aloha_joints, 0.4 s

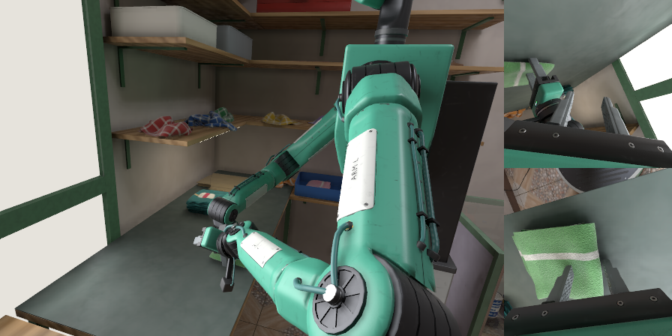R joints 42 -1 -85 74 37 -98 73, 446 67 823, 2 -30 -95, -6 95 -30, 48. L joints -8 63 -41 125 -18 -22 28, 439 235 966, 74 -47 -48, 67 55 50, 46. Torso joints 825. Base. Camera 107 832 1387, 32 -90 -28, -94 -35 5
[-0.133, 1.100, -0.715, 2.186, -0.308, -0.376, 0.492, 0.41, 0.739, -0.019, -1.491, 1.286, 0.652, -1.716, 1.268, 0.44, 0.825, 0.000, 0.000, 0.000]

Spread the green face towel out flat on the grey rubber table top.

[-0.132, 1.100, -0.716, 2.185, -0.308, -0.376, 0.492, 0.41, 0.736, -0.017, -1.492, 1.281, 0.649, -1.709, 1.265, 0.44, 0.825, 0.000, 0.000, 0.000]
